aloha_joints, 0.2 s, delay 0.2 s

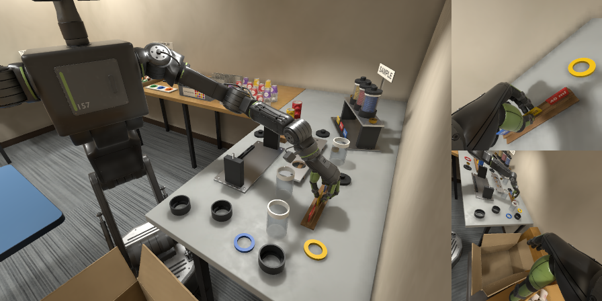R joints 94 64 -68 93 112 -83 -29, 473 -280 368, 0 -1 -100, 46 89 -1, 96, tips 15 -12 123, 21 106 124, 4 106 125, -13 107 122, -28 104 102. L joints 41 49 -35 63 41 -53 26, 591 493 46, 0 1 -100, -93 -36 0, 6, tips 15 -36 125, 24 -57 126, 6 -57 126, -10 -40 66, -21 -39 59. Torso joints 466. Base. Camera 903 -39 573, -73 44 -53, 54 84 -6
[0.709, 0.847, -0.616, 1.092, 0.723, -0.924, 0.459, 0.06, 0.015, -0.036, 0.125, 0.024, -0.057, 0.126, 0.006, -0.057, 0.126, -0.010, -0.040, 0.066, -0.021, -0.039, 0.059, 1.635, 1.113, -1.193, 1.626, 1.951, -1.446, -0.514, 1.00, 0.015, -0.012, 0.123, 0.021, 0.106, 0.124, 0.004, 0.106, 0.125, -0.013, 0.107, 0.122, -0.028, 0.104, 0.102, 0.466, 0.000, 0.000, 0.000]

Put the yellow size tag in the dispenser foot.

[0.709, 0.850, -0.615, 1.097, 0.723, -0.928, 0.461, 0.00, 0.017, -0.052, 0.119, 0.023, -0.046, 0.123, 0.005, -0.048, 0.122, -0.010, -0.040, 0.065, -0.021, -0.039, 0.059, 1.635, 1.113, -1.193, 1.626, 1.952, -1.445, -0.514, 1.00, 0.015, -0.012, 0.123, 0.021, 0.106, 0.124, 0.004, 0.106, 0.125, -0.013, 0.107, 0.122, -0.028, 0.104, 0.102, 0.466, 0.000, 0.000, 0.000]
